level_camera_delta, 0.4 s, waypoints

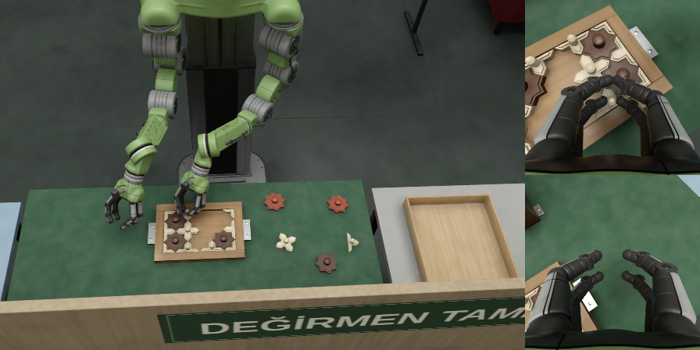R -376 1566 889, -30 79 -54, -87 0 49, 28, tips 18 -22 146, 18 22 146, -18 22 146, -18 -22 146. L -179 1627 967, -31 78 -54, -87 0 50, 0, tips 18 7 146, 18 -6 146, -18 -14 147, -18 13 147. Base. Camera 1674, 4 82 57, 100 -5 0

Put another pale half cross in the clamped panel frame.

R500500500t500500500i500500500m500499500r500500500 L500501500500500500533t500518501i500482501m500489500r500513501 B500500500
